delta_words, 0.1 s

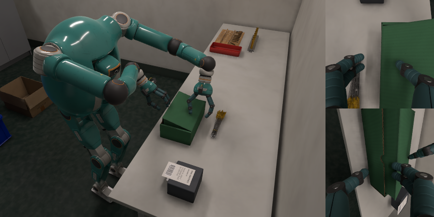R -5 787 991, 62 75 -25, 69 -67 -28, 48, tips 0 -32 146, 12 32 147, -12 33 147. L 172 779 923, -15 87 -48, -92 6 39, 65, tips 0 42 145, 12 -40 146, -12 -40 147. Base. Camera 894, 0 63 78, 100 0 0

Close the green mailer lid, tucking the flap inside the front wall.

R right 10 up 33 near 5 tipaway 1 tipleft 4 close 2t500500500i500499500m500498500 L left 2 down 6 tipaway 0 open 5t500505500i500500500m500500500 B500500500
